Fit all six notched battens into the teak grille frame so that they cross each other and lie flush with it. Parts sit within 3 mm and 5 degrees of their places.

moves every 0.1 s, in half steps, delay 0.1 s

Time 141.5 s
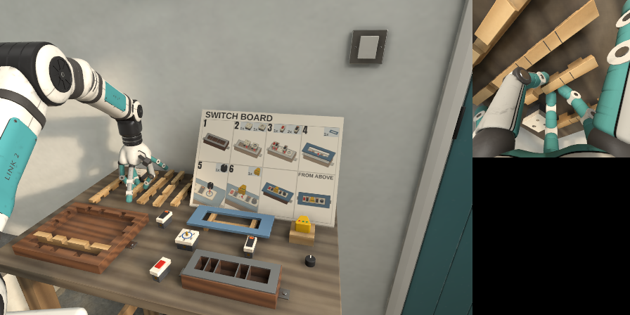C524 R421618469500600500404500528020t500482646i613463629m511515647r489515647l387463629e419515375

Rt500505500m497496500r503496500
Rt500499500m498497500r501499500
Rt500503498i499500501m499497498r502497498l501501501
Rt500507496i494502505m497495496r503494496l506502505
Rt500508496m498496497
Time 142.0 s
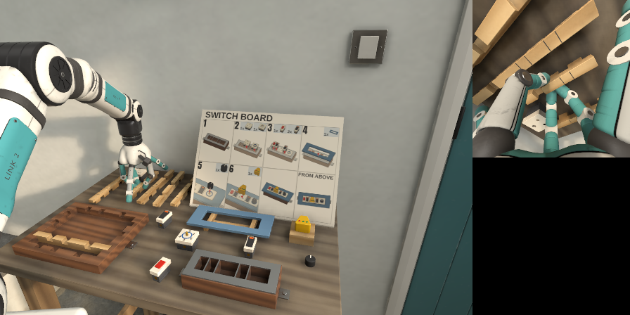C524 R421618469500600500404500528015t500484647i611464631m508512646r491512647l389464630e419515375

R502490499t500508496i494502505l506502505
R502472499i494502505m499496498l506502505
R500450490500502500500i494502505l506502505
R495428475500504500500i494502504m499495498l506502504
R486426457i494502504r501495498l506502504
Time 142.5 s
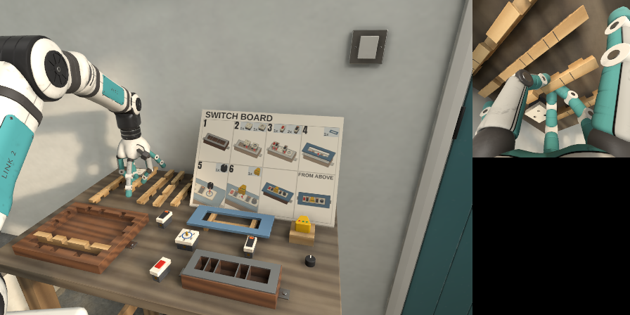C524 R420608467500600500404500530014t500484647i602467638m508512646r492512646l398467638e419510371

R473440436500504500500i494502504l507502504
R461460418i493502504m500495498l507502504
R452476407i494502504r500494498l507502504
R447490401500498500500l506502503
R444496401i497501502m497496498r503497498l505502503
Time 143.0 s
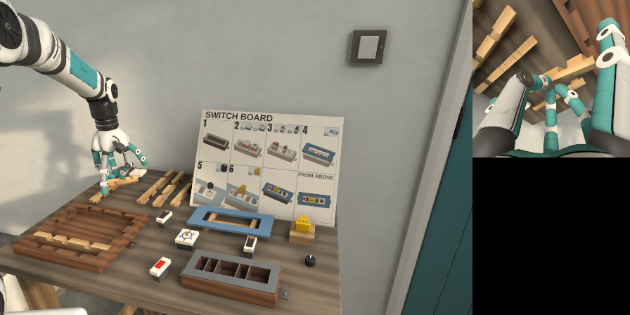C524 R409599445500600501405500531005t500491643i593469644m508509645r492508645l408470644e415494352

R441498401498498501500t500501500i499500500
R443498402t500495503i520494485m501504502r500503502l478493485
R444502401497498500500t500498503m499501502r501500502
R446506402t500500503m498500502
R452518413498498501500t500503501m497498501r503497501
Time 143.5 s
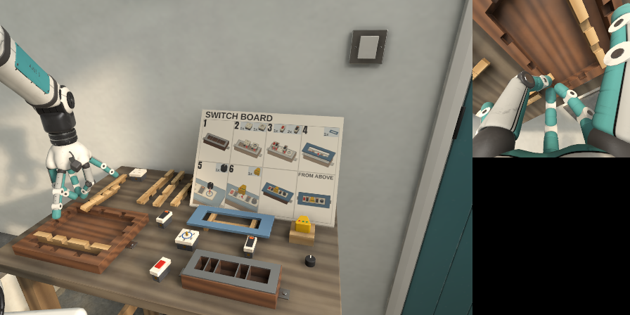C524 R393599418501600501404501529007t500489646i610464631m507510647r493508647l389464631e411485332

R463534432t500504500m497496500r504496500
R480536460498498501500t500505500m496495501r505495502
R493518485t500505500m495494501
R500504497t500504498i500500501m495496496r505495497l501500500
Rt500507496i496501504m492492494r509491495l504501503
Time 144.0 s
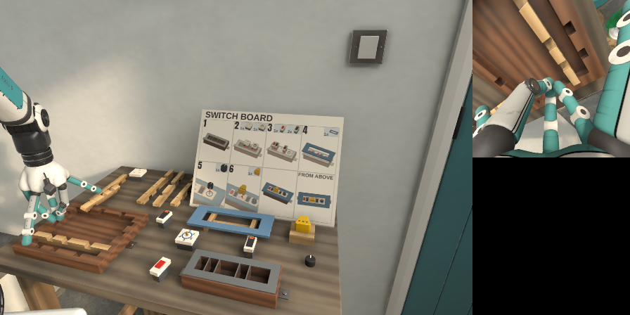C524 R387606409500600500404500528000t500494647i612464629m506506650r494505651l388464630e410484329

Rt500504497i494502505m494495496r506494496l506502505
Rt500504498i494502505m494495498r506495497l505502504
R506494508501500504500t500502499i497501502m496497498r505497498
R512488521500498510500t500494500i502499498m501505499r500504499l498499499
R523482541498496517500t500486501i506498495m502506496r495511499l495498496
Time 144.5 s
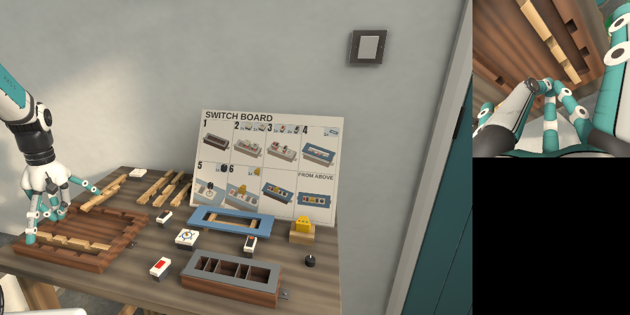C524 R388605411497600500404497528000t500493647i607465634m507506649r494505651l393465634e411484330

R532476561498496525500t500489499i506498495m507513500r493514497l494498495
R542476579498494535500t500489500m508513501
R549482591500494544500m505508500r495507498l496499496
R552488592499496540500t500496500l497499497
R547492586502496527500
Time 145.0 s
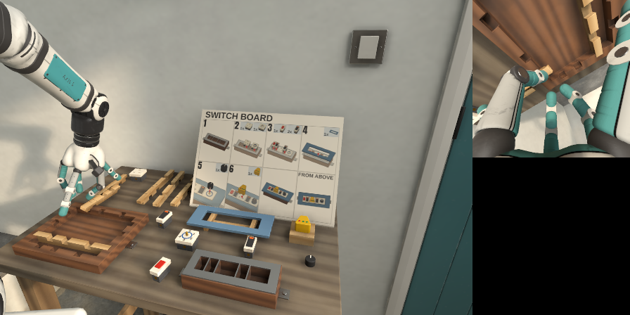C524 R398600433465594497409467524029t500477647i612464630m514518647r487518647l389464631e418490346

R533500566501496514500
R519508542502498506500
R505516522
R495524509
R491520502
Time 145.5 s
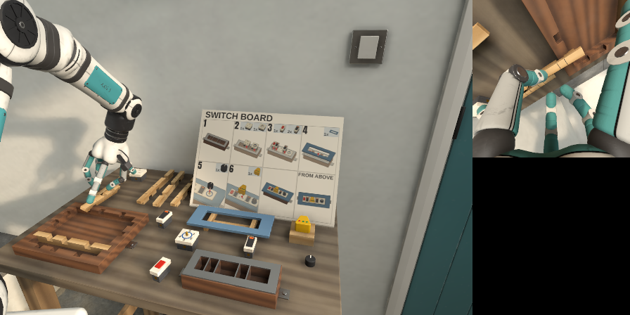C524 R402603444459591497411461521030t500477646i612464629m514518647r487518647l389464631e421497357

R496508498
hold
hold
R500500497500498500500
R495512497497496500500
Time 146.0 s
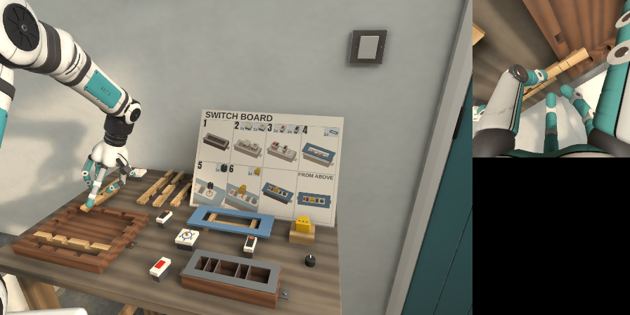C524 R402604444459591497411461521030t500477646i612464629m514518647r487518647l389464631e421497357

R487526497496492501500
R485532497496494501500
R487530497497496500500
R489526496
R491520495
